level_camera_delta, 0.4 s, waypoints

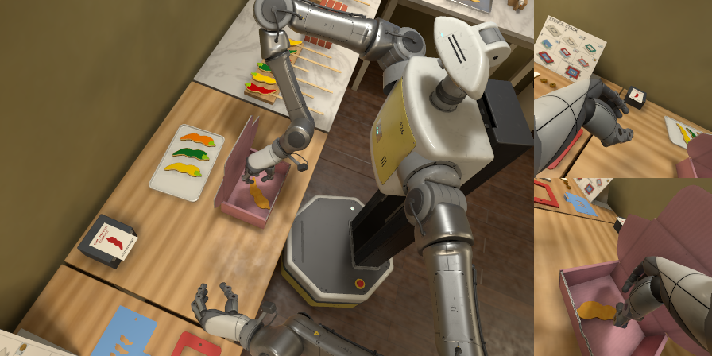R 82 1044 561, 0 100 -5, -97 -1 -22, 12, tips 16 31 122, 18 71 124, 7 47 80, -11 43 72. L -33 936 192, -19 58 79, 97 0 24, 30, tips 15 -27 134, 25 -74 136, 6 -73 135, -11 -75 131. Base. Camera 1145, 9 87 48, 99 -11 0

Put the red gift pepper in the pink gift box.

R509546490486492497515t498490500i499509499m500500500r500500500 L500500500500500500499t500499500i500500499m500500500 B500500500
